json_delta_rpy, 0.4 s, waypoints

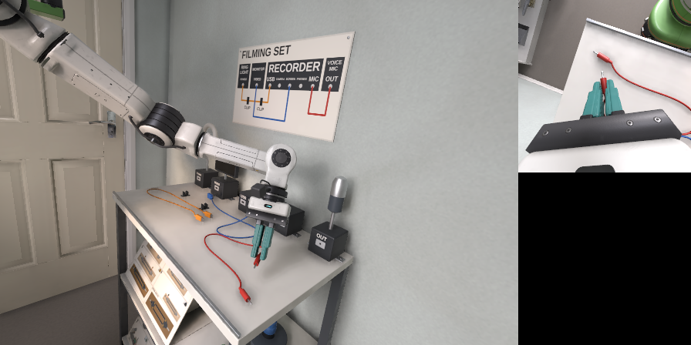R 724 -383 66, -38 -22 -90, -50 87 0, 10. Base. Camera 354 -712 383, 69 68 -25, 72 -69 12

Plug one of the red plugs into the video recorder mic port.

{"arm": {"position": {"x": 9.2, "y": 11.8, "z": 2.8}, "rotation": {"roll": 1.5, "pitch": -2.8, "yaw": -17.6}, "grip": 0.00}, "base": {"forward": -0.4, "left": -0.7, "turn_left": 0.0}}
